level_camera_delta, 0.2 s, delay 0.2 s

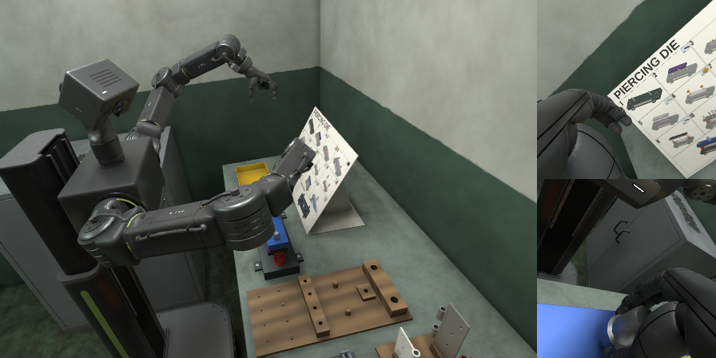R -52 550 714, -1 100 0, -91 -1 42, 29, tips 13 18 105, 20 59 105, 5 59 105, -8 34 55, -18 33 50. L -51 347 1081, 0 100 0, -98 0 -19, 65, tips 13 0 104, 20 -78 105, 5 -78 105, -8 -34 56, -18 -33 50. Base. Camera 680, -5 54 84, 100 9 0

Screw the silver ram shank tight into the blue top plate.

R500500500500498499484t500509498i499494499m500496498r500500499l500500500 L500500500500500500501t500501500i500499500m500500500r500500499l500500499 B500500500
